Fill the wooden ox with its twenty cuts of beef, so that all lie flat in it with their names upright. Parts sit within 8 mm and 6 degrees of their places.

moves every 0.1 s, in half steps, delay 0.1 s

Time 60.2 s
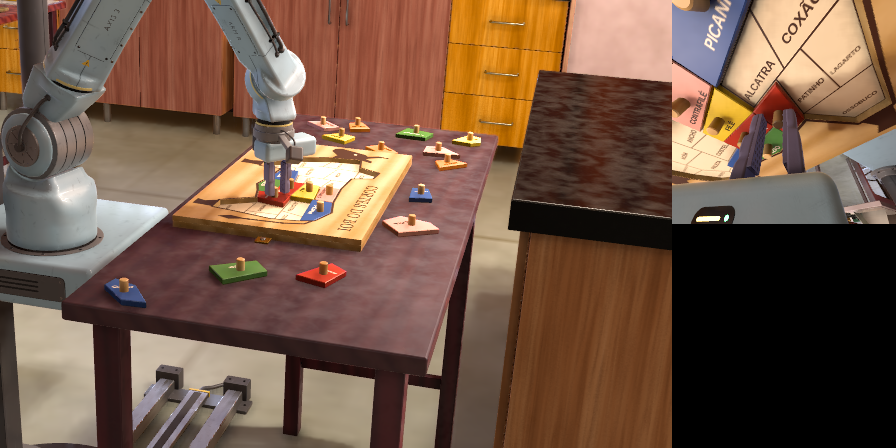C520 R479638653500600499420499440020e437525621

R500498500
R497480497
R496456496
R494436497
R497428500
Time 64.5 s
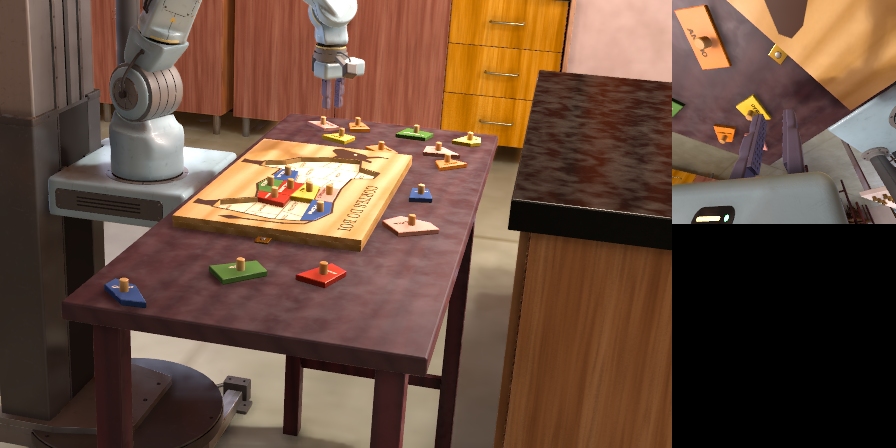C520 R503622751500600499420499440020e448519718

R580490558500498500500
R597488569
R603494575500498500500
R607502576
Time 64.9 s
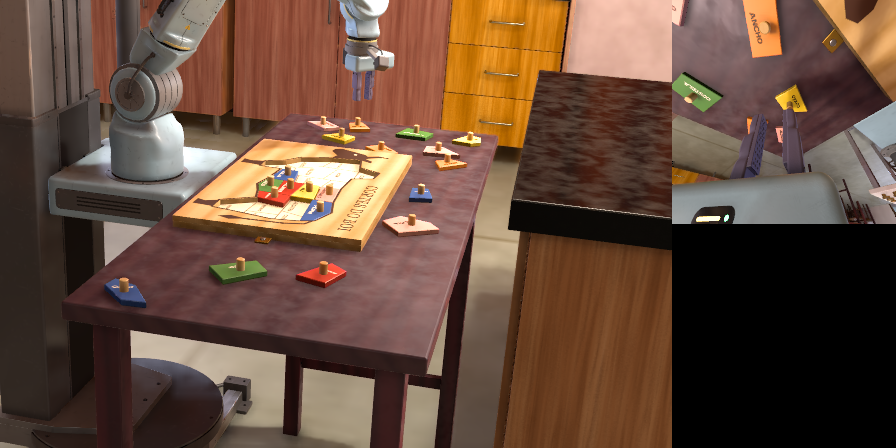C520 R521620764500600499421499439020e463526720

R607518576500498500500
R602536570499496499500
R587556562
R566562547
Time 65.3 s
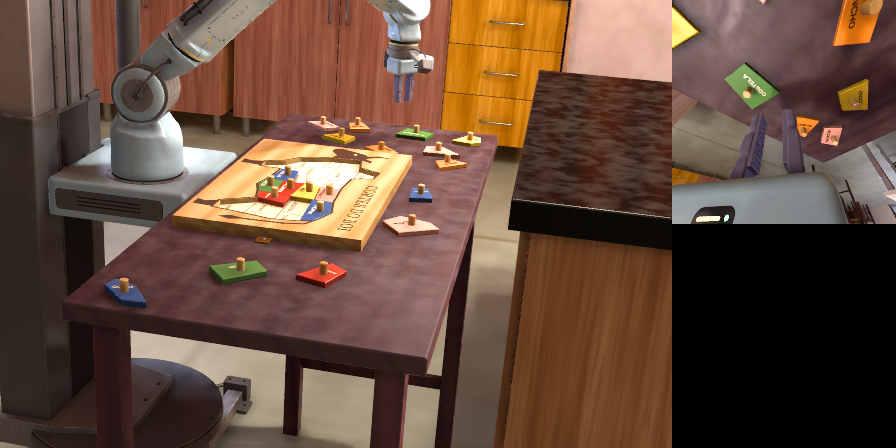C520 R543626780499600498422498437020e484541731

R539552526
R517538511
R504518501
hold
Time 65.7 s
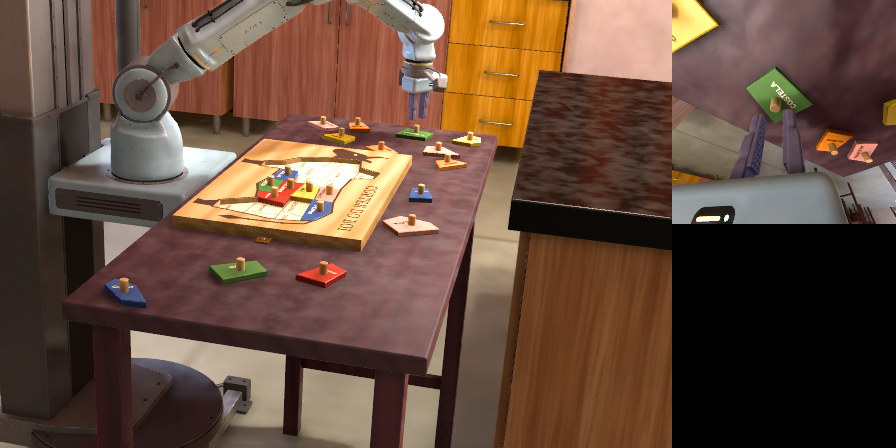C520 R551636785500600498423498437020e493552737

hold
hold
R500506500
R500514500501500501500
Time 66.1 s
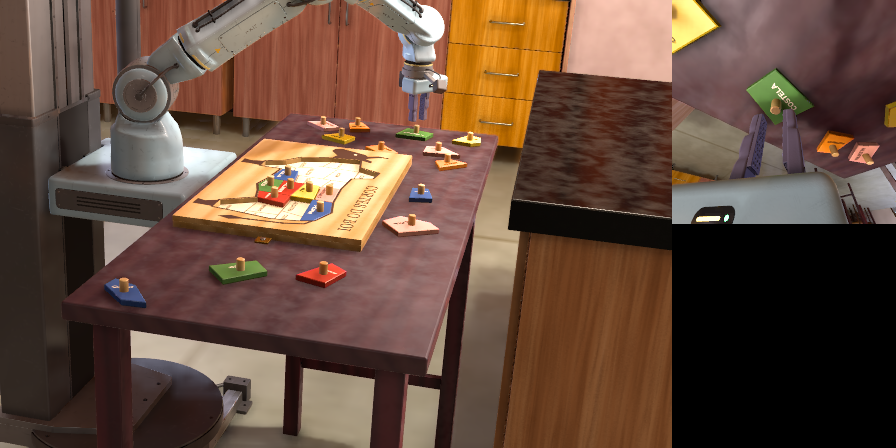C520 R551636785500600498423499437020e493552737

R503522500
R503522500
R501520501
R503516503
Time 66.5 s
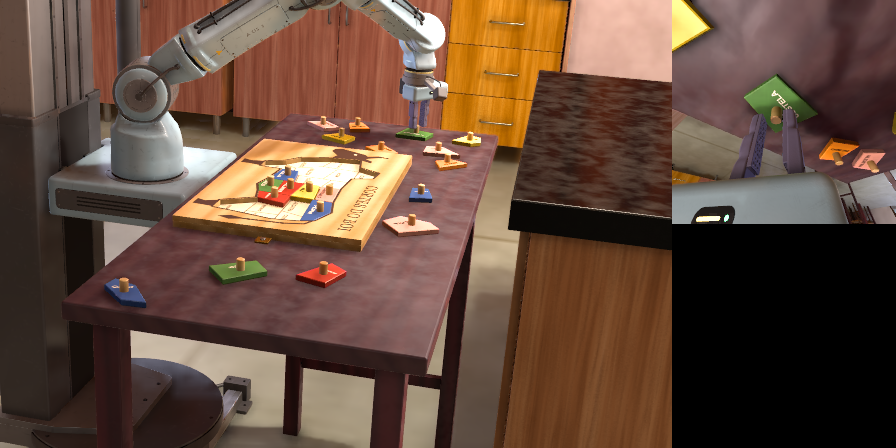C520 R551640785499600499423499437020e495555737

hold
hold
R500498500500500500489
R500500500
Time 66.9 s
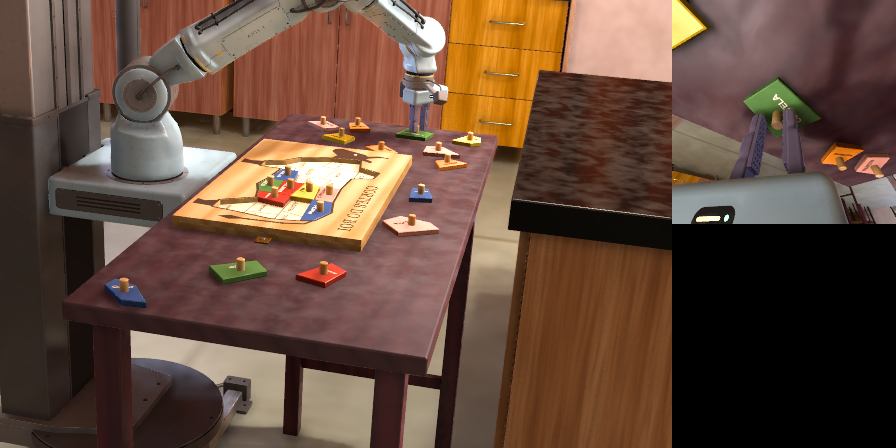C520 R551642785499600499423499437020e496556738

hold
hold
hold
hold
R500484500500500500497
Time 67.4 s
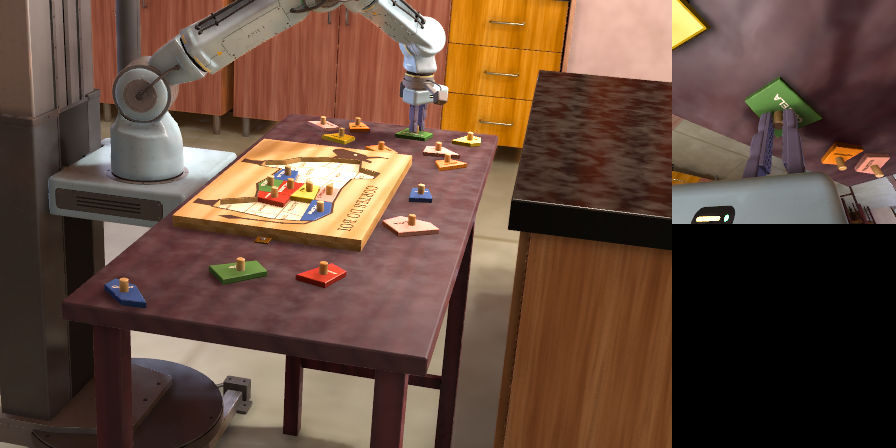C520 R552642785499600499423499437011e496556738

R500466500
R497446497
R494438489500504500500
R481442468500512500500
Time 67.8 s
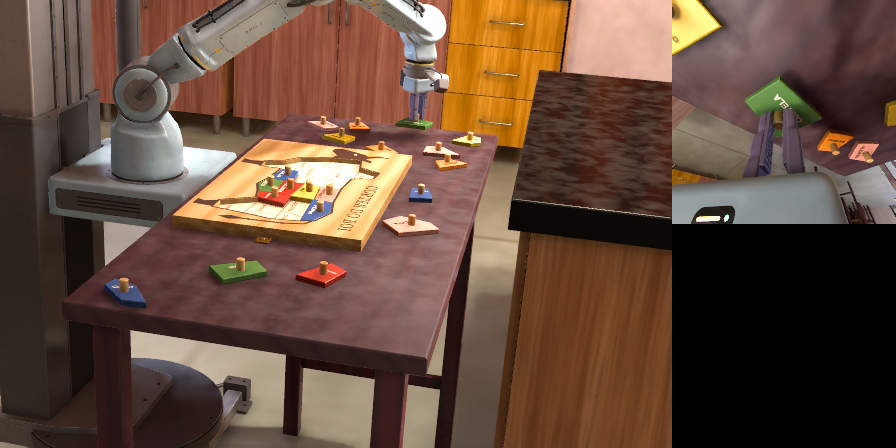C520 R551633785499600499422499437011e493553737

R468454444500522500500e461452457
R453470419500532500500
R445484402500538500500
R439492394499542501500
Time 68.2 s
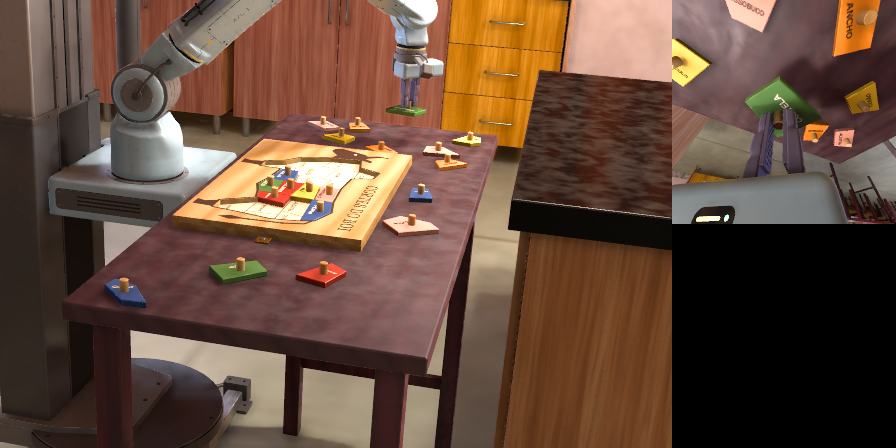C520 R543625771500600499412499453011e485542729

R437494392499544501500
R439494394500542500500
R440494392500542500500
R440498392499542501500
